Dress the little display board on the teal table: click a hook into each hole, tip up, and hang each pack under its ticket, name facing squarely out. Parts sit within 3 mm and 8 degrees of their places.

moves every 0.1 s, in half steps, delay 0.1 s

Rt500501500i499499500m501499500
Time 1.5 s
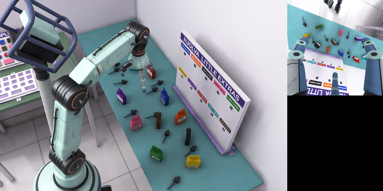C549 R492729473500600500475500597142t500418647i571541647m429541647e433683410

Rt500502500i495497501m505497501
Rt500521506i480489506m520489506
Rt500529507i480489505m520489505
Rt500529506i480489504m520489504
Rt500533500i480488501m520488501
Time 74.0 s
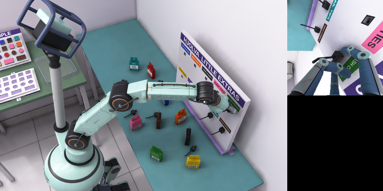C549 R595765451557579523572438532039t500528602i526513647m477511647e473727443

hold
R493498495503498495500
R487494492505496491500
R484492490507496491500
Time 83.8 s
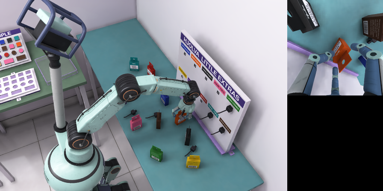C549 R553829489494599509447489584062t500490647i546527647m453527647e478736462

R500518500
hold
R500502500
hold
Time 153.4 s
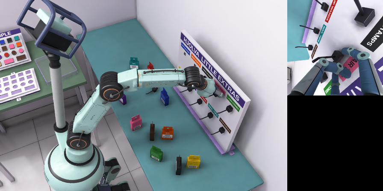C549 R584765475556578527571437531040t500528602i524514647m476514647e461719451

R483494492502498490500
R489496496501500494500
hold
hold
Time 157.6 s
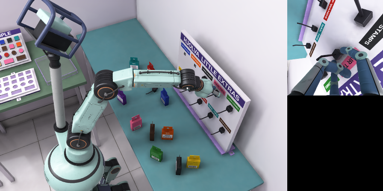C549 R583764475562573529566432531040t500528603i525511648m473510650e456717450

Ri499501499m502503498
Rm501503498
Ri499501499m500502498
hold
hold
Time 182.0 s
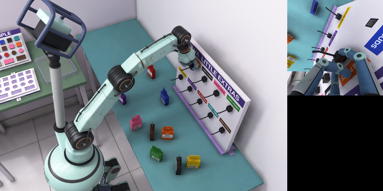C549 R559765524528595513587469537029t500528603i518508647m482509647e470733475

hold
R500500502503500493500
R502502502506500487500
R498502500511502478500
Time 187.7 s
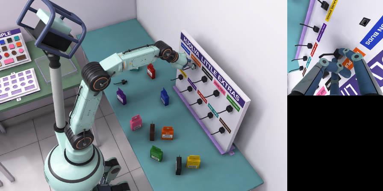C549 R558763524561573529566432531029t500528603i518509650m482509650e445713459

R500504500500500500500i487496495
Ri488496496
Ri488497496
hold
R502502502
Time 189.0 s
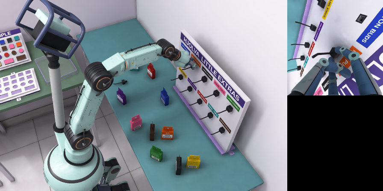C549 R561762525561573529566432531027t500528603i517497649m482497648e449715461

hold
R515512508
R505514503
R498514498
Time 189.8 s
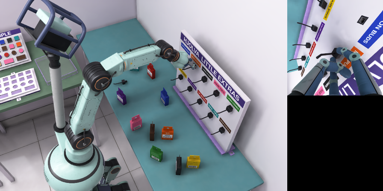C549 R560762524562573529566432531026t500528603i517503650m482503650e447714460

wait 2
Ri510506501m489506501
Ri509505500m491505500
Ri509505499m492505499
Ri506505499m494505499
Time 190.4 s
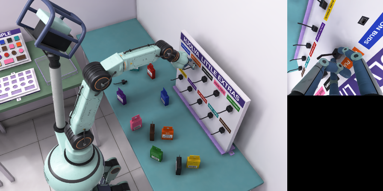C549 R560763524562573529566432531034t500528603i522507651m477507650e446714460

Ri501504498m499504498
Ri499504498m501504498
Rm502503498
Ri499502499
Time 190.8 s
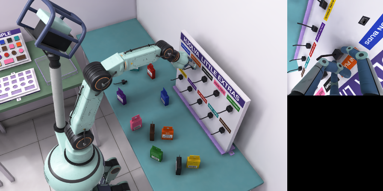C549 R560763525562573529566432531040t500528603i525512648m474512648e447714460

Ri500501499m501501499
Ri500501499
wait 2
R498492498
R492482497
R481466497
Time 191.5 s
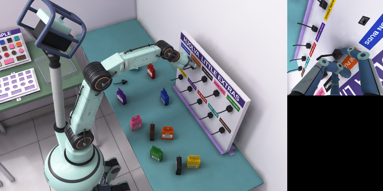C549 R560763524562573529566432531040t500528603i524514647m476514647e446714460

R467458499
R445474510498502502500
R423504526497504507500
R409534540495504509500
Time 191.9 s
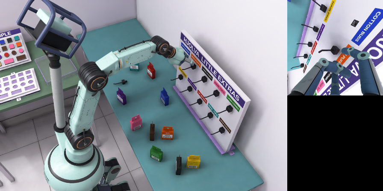C549 R552756525561574529567432531040t500528603i524514647m476514647e441711458

R400558547496502511500
R402572549496502511500
R406576550496504511500
R407578552496504511500
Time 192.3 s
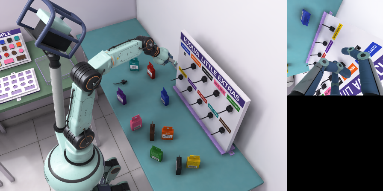C549 R532767534557578525572438531040t500528603i524514647m476514647e435709456

R406580550498502510500
R406582550498502510500
R408582550498502510500
R410582550496504511500
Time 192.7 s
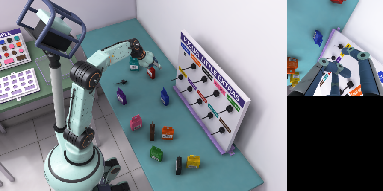C549 R511785545552583521576444531040t500528603i524514647m476514647e435710460

R412582549496504511500
R410582550498502510500
R410584550498502510500
R410584550498502510500
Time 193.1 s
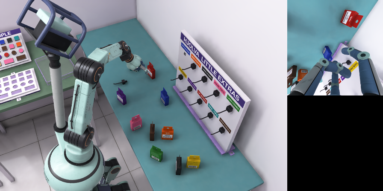C549 R494800555548586517580449531040t500528603i524514647m476514647e436713470

R412584549498504510500
R412584549498504510500
R414584547496502511500
R418582546496502513500
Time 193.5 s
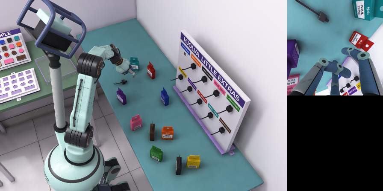C549 R474819566542590514585456529040t500528603i524514647m476514647e435719484

R427574541498504512500
R451558527499502510500
R476538514499502508500
R491518505
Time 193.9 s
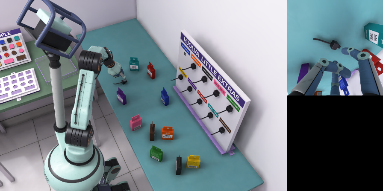C549 R457837575535593510589464528040t500528603i524514647m476514647e432727498

hold
hold
R500500500
hold
R500500500
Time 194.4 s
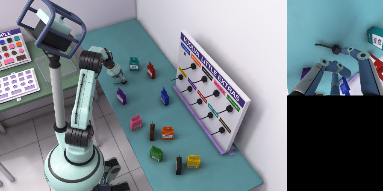C549 R455839576533594510590466528040t500528603i524514647m476514647e432728499

hold
hold
R500512500500498500500
R500524502
R501532504
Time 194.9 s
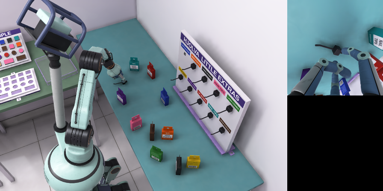C549 R455840576533594510590466528040t500528603i524514647m476514647e432729500

R500532502
R500526500
R502518500
R502510500
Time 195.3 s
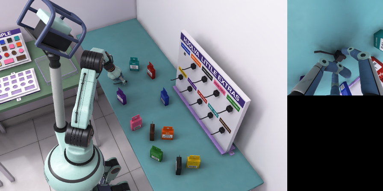C549 R455847577533594510590466529040t500528603i524514647m476514647e433731503

hold
hold
Ri492496500m508496500
hold
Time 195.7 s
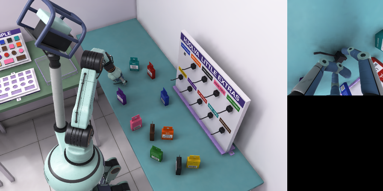C549 R455848576533594510590466529040t500528603i524514647m476514647e433732504

hold
Ri496497500
Ri494496499m505497499
Ri492495498m508496498
Ri490495496m510496497
Ri489496494m511496495
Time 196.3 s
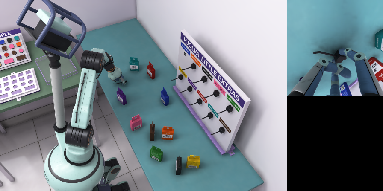C549 R456848576533594511590466529031t500528603i518509648m481510648e433732503

Ri489498494m513497494
Ri489500494m514499493
hold
hold
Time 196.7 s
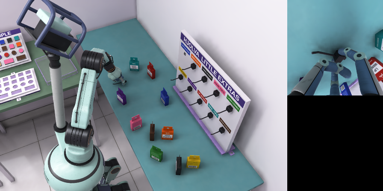C549 R455848576533594510590466529029t500528603i519508646m483508646e433732503

R506488499500498500500
R514474498
R535454491500498500500
R554436482500496500500
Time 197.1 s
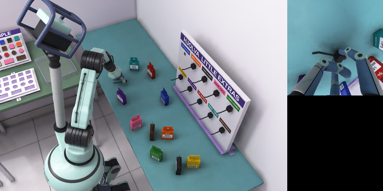C549 R457846576533594511589466529029t500528603i519508646m483508646e433731502

R571422473500496498500
R580416470500496498500
R586412467
R586414467500498500500
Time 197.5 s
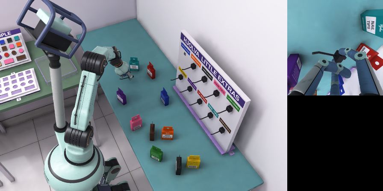C549 R471830571533594512588465532029t500528603i519508646m483508646e437724491

R586414467500498498500
R586414467500496498500
R588414467
R588418467500498498500
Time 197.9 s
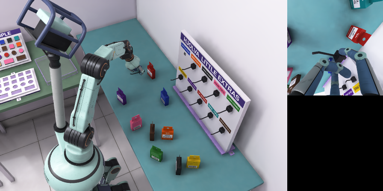C549 R490811564533594513587465534029t500528603i519508646m483508646e440718480

R588418469500498498500
R588416469500498498500
R588420467500498498500
R590420466500496498500
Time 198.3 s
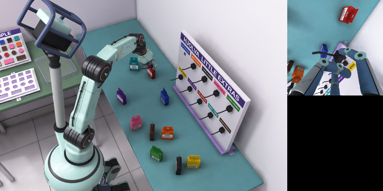C549 R509792557533593513587464535029t500528603i519508646m483508646e444717475

R590420468
R590420468500498498500
R587428473500496498500
R580436478500496498500
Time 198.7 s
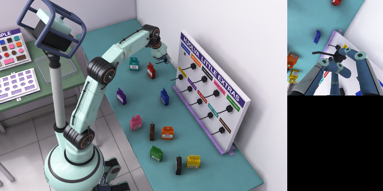C549 R526777550533593514586464537029t500528603i519508646m483508646e450720475

R563458489500496498500
R542478498
R521492503
hold
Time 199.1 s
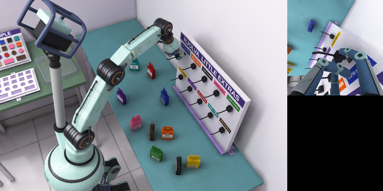C549 R542765546533593515584464540029t500528603i519508646m483508646e459727479

hold
hold
hold
R509500505
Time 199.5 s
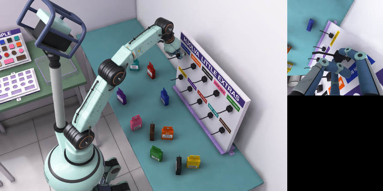C549 R543765546533593515584463540029t500528603i519508646m483508646e459728480

R518498510500502500500
R520500511
R518500510
R515500508
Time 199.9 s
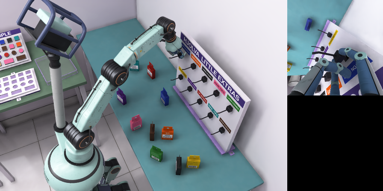C549 R546765548533593515584464539029t500528603i519508646m483508646e463732483

R513500506
hold
R502500502
hold
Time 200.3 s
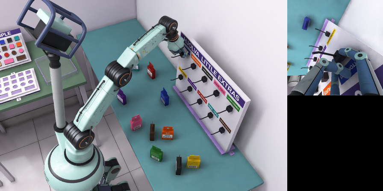C549 R548765549533593515585464539029t500528603i519509646m483508646e466736486

hold
R502500500501500496500
R500500500504500489500
R498502500510500482500
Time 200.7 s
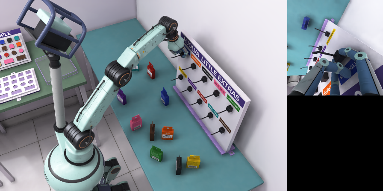C549 R549765549534593515584462539029t500528603i519509646m483508646e465735485

R498502498513500476500
R500502498512500474500
R500504500511500476500
R502502502508500483500
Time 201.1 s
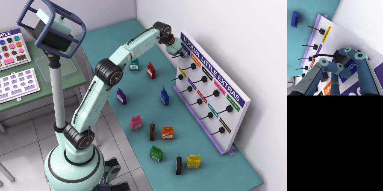C549 R549765549549585522577447535029t500528603i519509646m483508646e455723476

R502500502504500489500
R502500502503500495500
hold
hold
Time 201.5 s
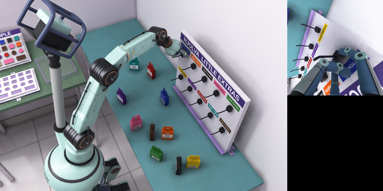C549 R550766550556579525572439533029t500528603i519508646m483508645e452720473

Ri507504500m491505500
Ri509506499m492505499
Rm492505498
Ri506504500m493505500
